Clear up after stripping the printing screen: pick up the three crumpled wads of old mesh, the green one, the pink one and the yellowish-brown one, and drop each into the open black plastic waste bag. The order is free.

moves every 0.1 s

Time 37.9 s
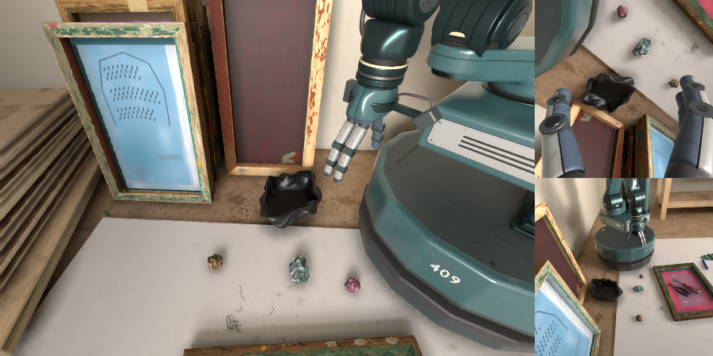C541 R536561333500600500426500433106t500437622i510562623m490562623e568461353

R500501499
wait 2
R500505500e500504501
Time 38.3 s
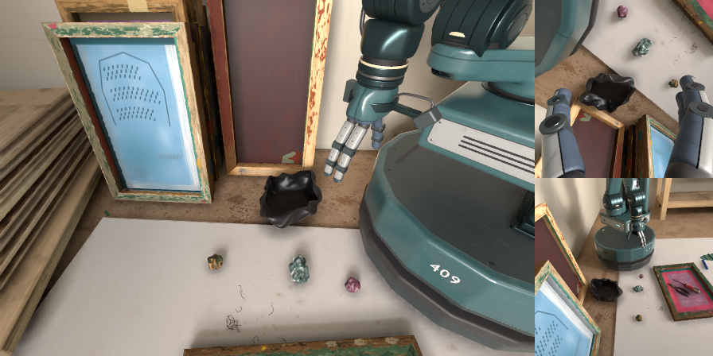C541 R536561333500600500426500433106t500437622i510562623m490562623e568461353

R500513500e500511501
R500520500e500518501
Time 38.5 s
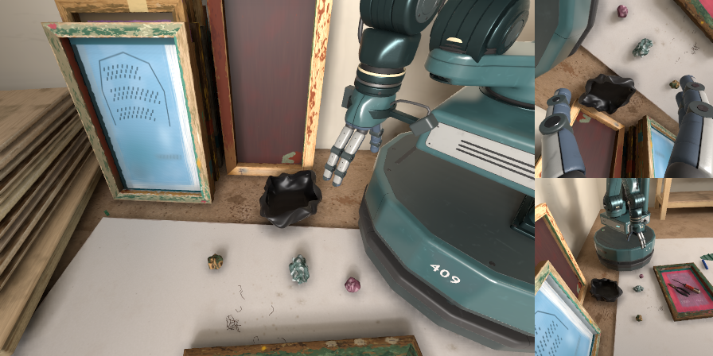C541 R537564333500600500426500433106t500437622i510562623m490562623e567463353

R500526499e498522500
R500527499e497523499
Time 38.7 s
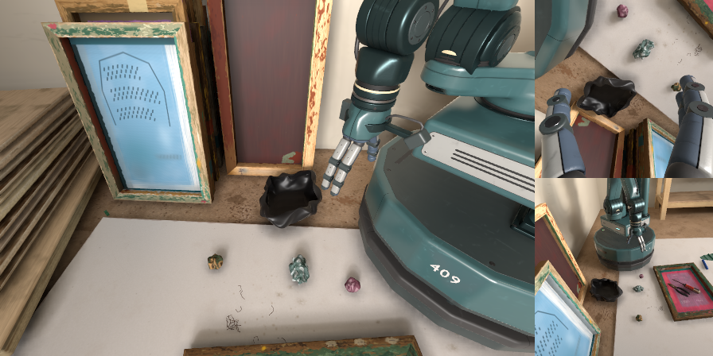C541 R537570333500600500426500433106t500437622i510562623m490562623e567467353

R500524499e499522500
R500522500e501521501
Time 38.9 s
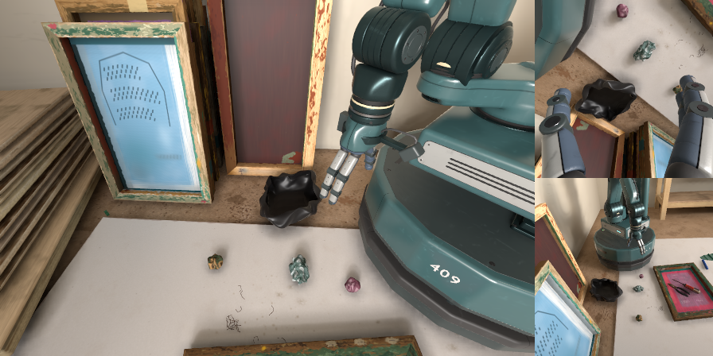C541 R537573333500600500426500433106t500437622i510562623m490562623e566472353

R500522500e501521501
R500522499e501521501
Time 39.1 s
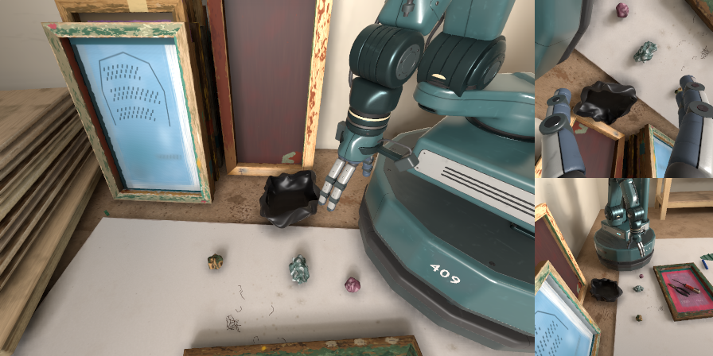C541 R537579333500600500426500433106t500437622i510562623m490562623e566477353

R500522499e500521501
R500521499e501520502
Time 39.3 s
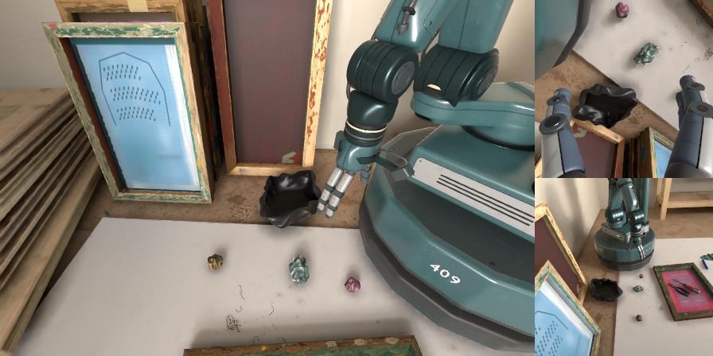C541 R537584333500600500426500433106t500437622i510562623m490562623e566481353

R500516500e504519504
R500508500e505512504
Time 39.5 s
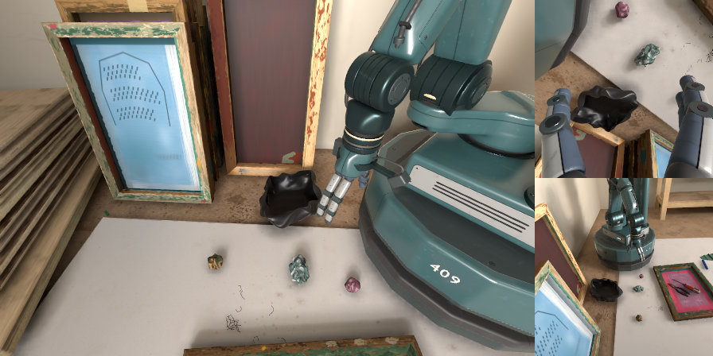C541 R537586333500600500426500433106t500437622i510562623m490562623e567485353

hold
hold
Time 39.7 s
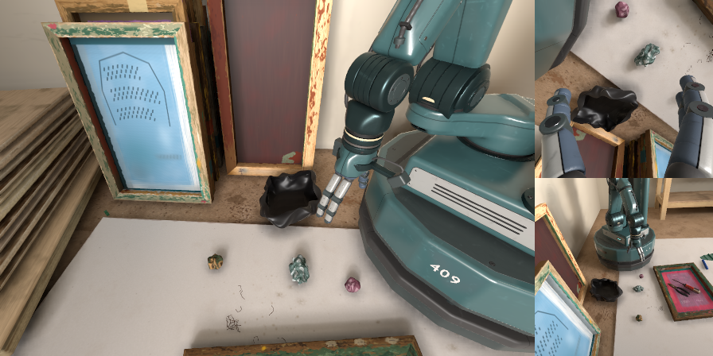C541 R537586333500600500426500433106t500437622i510562623m490562623e568486354

hold
hold
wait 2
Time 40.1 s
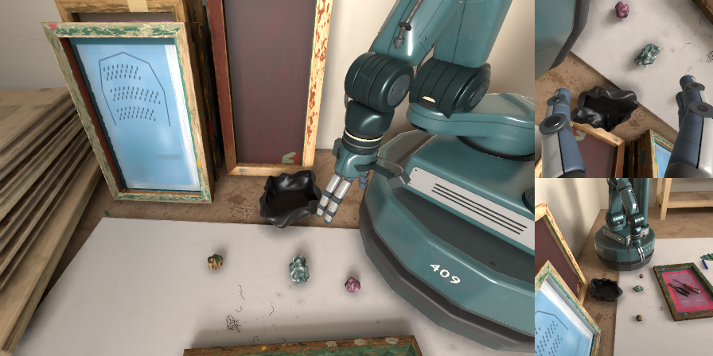C541 R537586333500600500426500433106t500437622i510562623m490562623e568486354

hold
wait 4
R496512498500503500500t500501500i500499500m500499500
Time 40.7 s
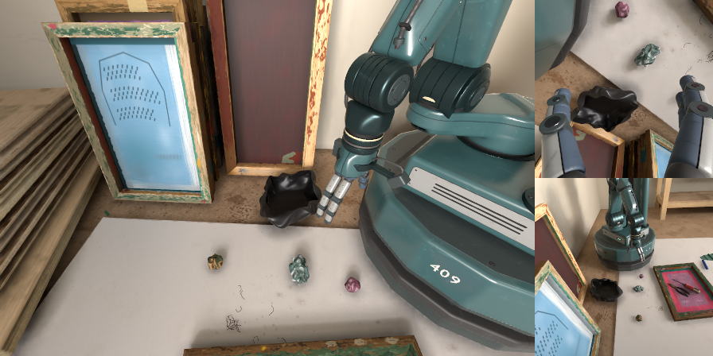C541 R537586333500600500426500433106t500437622i510562623m490562623e568486354

R491523496500506500500t500505500i500495500m500495500
R484535494500510500500
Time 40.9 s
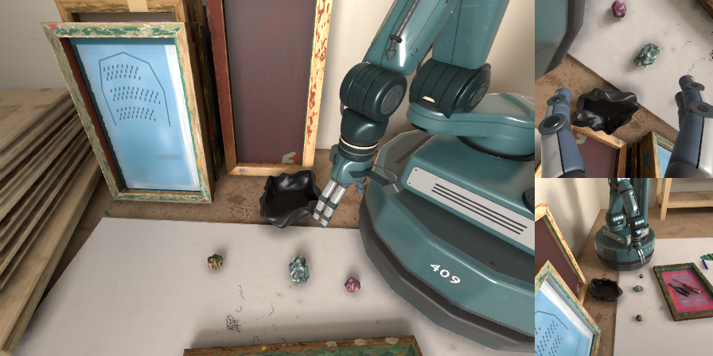C541 R535591332500600500423500436106t500438623i510561624m490561624e563488351

R479543492500513500500t500503501i500498501m500498501
R478547492501515500500t500512503i500492502m500492502
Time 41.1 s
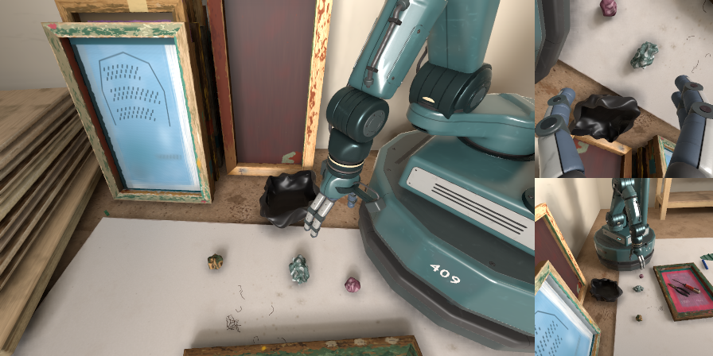C541 R530600331501600500417500444103t500441623i510558624m490558624e554493345

R478547492501515501500t500503501i500498501m500498501
R478548492500514501500t500509501i500492501m500492501
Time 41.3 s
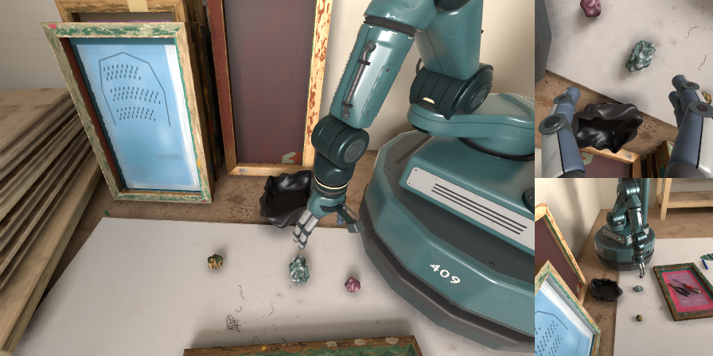C541 R526609329501600501412501453093t500447625i510554625m490554625e546501340

R480548492500514501500t500513501i500489501m500489501
R484544494500513501500t500495498i500503498m500503498
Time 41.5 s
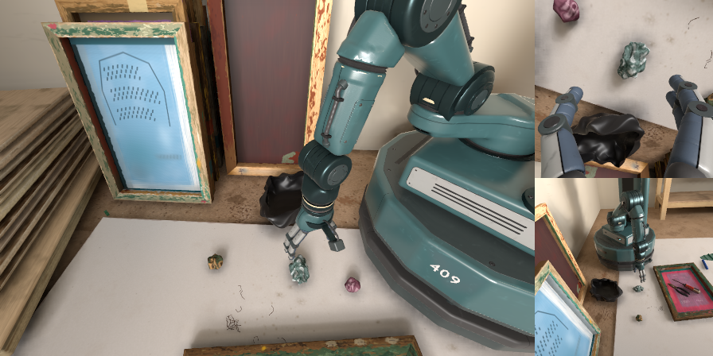C541 R522620328501600501407501463085t500451625i510550625m490550625e539509337

R489538496500510501500i500507498m500507498
R493529497500508501500
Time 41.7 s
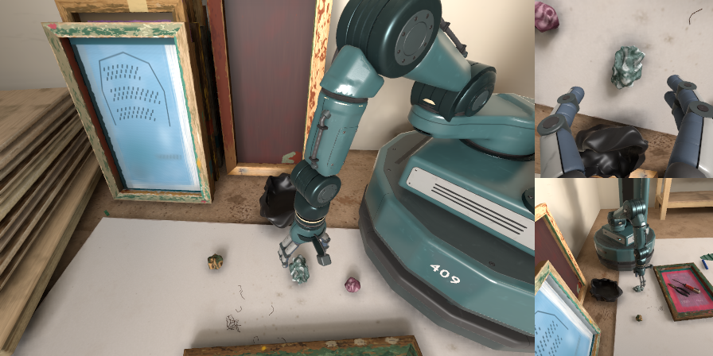C541 R519628327501600501405501470091t500447624i510553624m490553624e535517334

R497521498500506500500
R499512499
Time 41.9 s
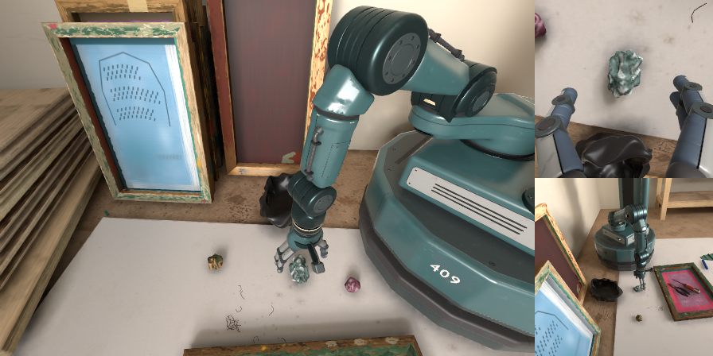C541 R518632326501600501403501475099t500443623i510556624m490556624e533521333

hold
R500501500500500501500
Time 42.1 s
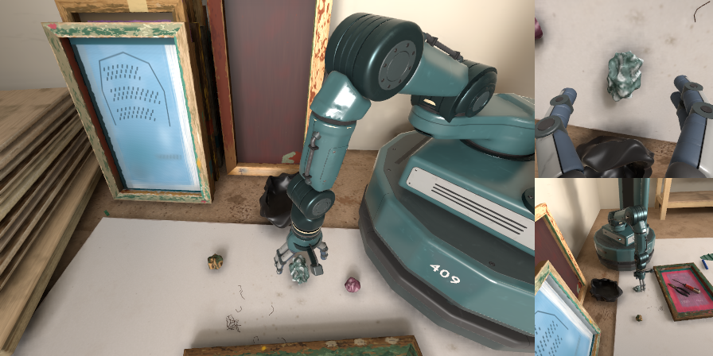C541 R518633326501600500403501475100t500442622i510557623m490557623e532522333

hold
hold
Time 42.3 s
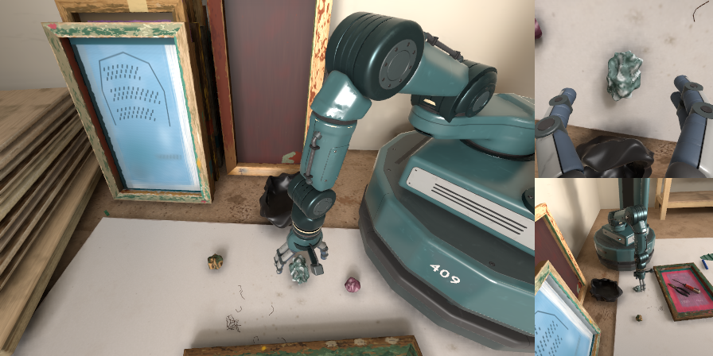C541 R518633326500600500403500476100t500442622i510557623m490557623e533522333

R500501500
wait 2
R500502500
hold
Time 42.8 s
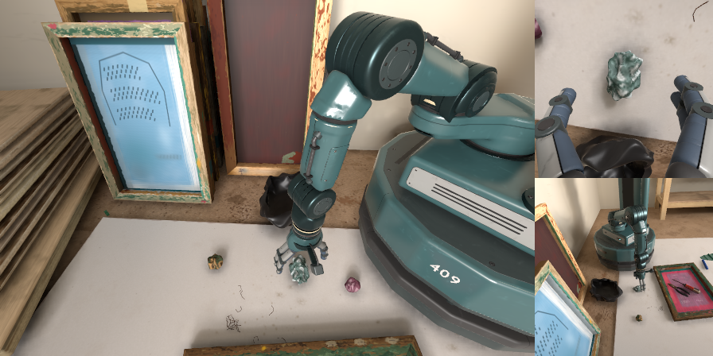C541 R518633326500600500403500476101t500442622i510557623m490557623e532522333

hold
hold
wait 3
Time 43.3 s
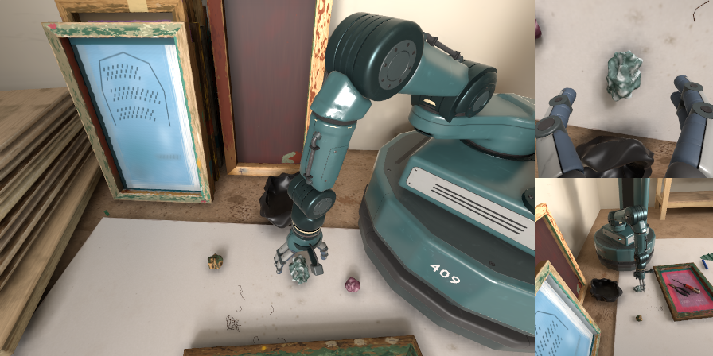C541 R518633326500600500403500476101t500442622i510557623m490557623e532522333

R499511501t500509500i500492500m500492500
R499521502t500513500i500489500m500489500
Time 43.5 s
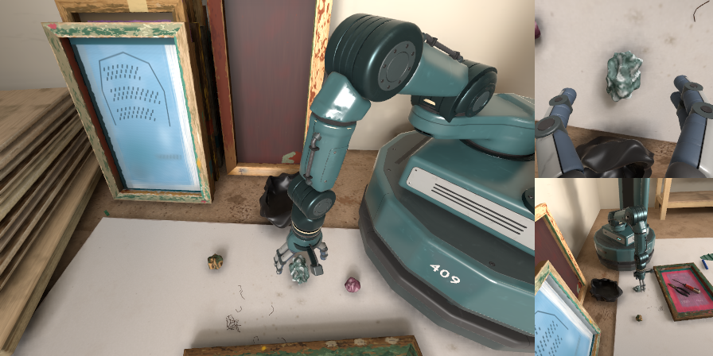C541 R518635326500600500403500475097t500444622i510555624m490555624e532523333

R499525502i500489500m500489500
R500523502t500507500i500489500m500489500
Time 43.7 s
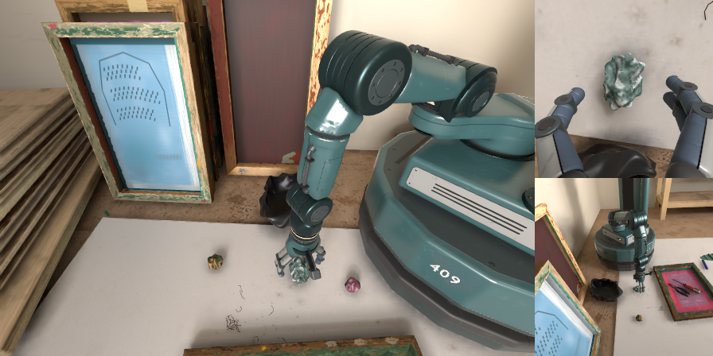C541 R518640327500600500403500475080t500453622i510547623m490547623e530528333

R500518501t500504500i500489500m500489500
R500513500t500504500i500489500m500489500
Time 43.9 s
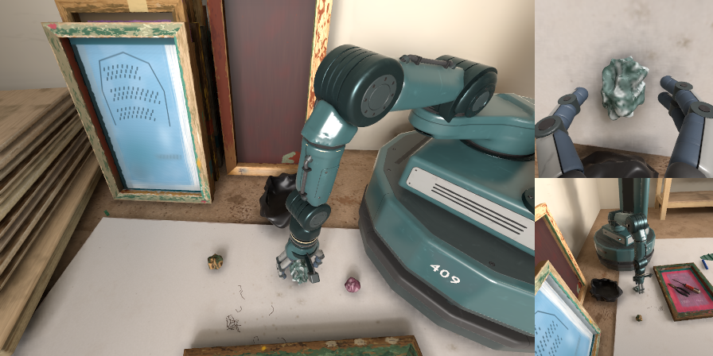C541 R518644327500600500403500475072t500455623i510541624m490541624e529532333

R500507500t500505500i500489500m500489500
Rt500507500i500488500m500488500
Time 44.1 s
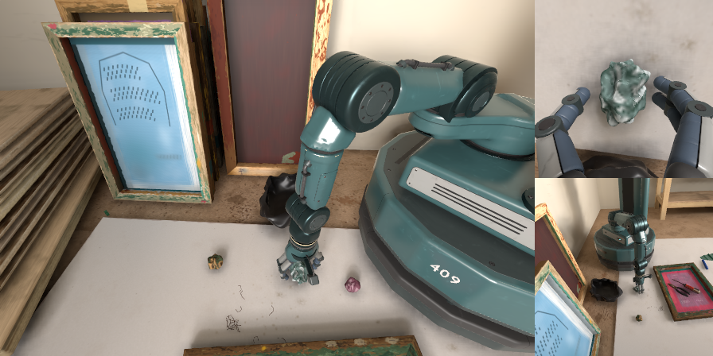C541 R518645327500600500403500476063t500458623i510535624m490535624e529533333

Rt500508500i500488500m500488500
Rt500509500i500488500m500488500
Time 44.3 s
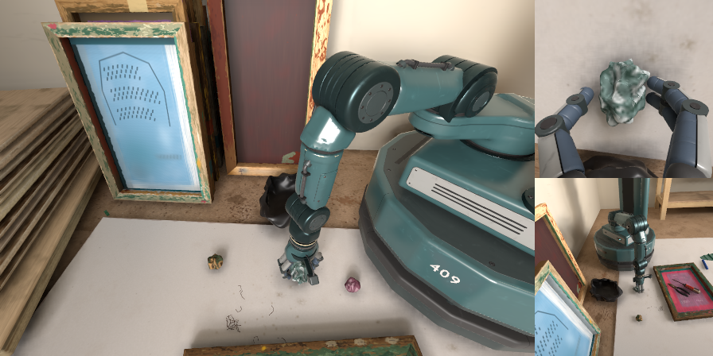C541 R518645327500600500403500476052t500462623i510528624m490528624e529533333

Rt500509500i500487500m500487500
Rt500511500i500494500m500494500
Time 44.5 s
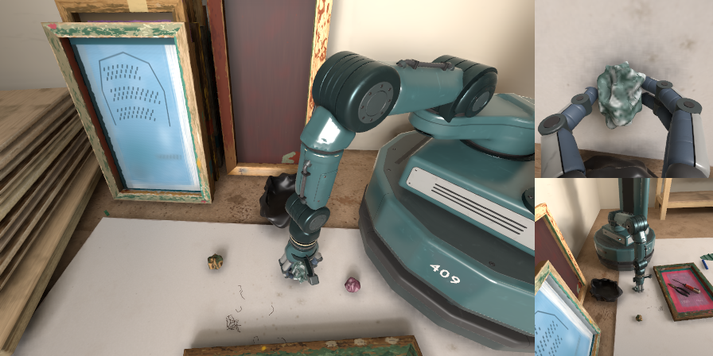C541 R518645327500600500403500476040t500467623i510521624m490521624e529533333

Rt500512500i500494500m500494500
Rt500513499
